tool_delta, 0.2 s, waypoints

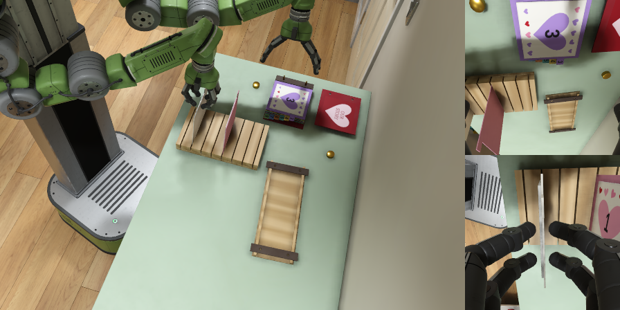R -37 1040 821, -5 100 1, 96 5 -27, 12, tips 19 -14 146, 18 14 146, -18 14 146, -18 -14 146. L 241 1034 968, -4 93 -36, 94 -8 -32, 126, tips 19 86 139, 18 -86 139, -18 -85 140, -18 86 139. Base. Camera 1219, 5 85 52, 100 -6 0

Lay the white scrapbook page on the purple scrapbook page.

R500500514500500500501t500500500i500500500m500500500r500500500 L500500500t500501500i500501500m500500500r500500500 B500500500
